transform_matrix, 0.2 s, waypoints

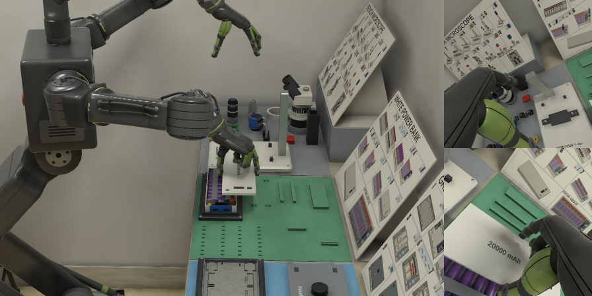R 461 -139 857, 2 0 -100, 98 -19 2, 55, tips 15 0 125, 15 95 126, 6 45 62, -10 43 56, -22 42 51. L 490 68 1117, 0 0 -100, -100 0 0, 96, tips 15 12 123, 21 -106 124, 4 -106 125, -13 -107 122, -28 -104 102. Base. Camera 112 -1842 1743, 16 89 -43, 98 -17 1
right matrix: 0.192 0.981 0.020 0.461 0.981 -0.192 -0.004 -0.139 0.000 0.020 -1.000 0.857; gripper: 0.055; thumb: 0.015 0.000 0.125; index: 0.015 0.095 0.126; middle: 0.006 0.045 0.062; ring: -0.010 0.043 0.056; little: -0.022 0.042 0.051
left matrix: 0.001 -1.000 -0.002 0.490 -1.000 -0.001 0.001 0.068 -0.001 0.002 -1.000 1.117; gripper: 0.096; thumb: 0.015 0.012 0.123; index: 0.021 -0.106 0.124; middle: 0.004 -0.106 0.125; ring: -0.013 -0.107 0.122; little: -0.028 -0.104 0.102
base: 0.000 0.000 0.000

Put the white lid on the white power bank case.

right matrix: 0.192 0.981 0.011 0.430 0.981 -0.192 -0.005 -0.134 -0.003 0.012 -1.000 0.851; gripper: 0.040; thumb: 0.015 0.012 0.125; index: 0.015 0.084 0.127; middle: 0.006 0.044 0.063; ring: -0.010 0.043 0.055; little: -0.021 0.041 0.052
left matrix: 0.002 -1.000 -0.001 0.490 -1.000 -0.002 0.002 0.068 -0.002 0.001 -1.000 1.117
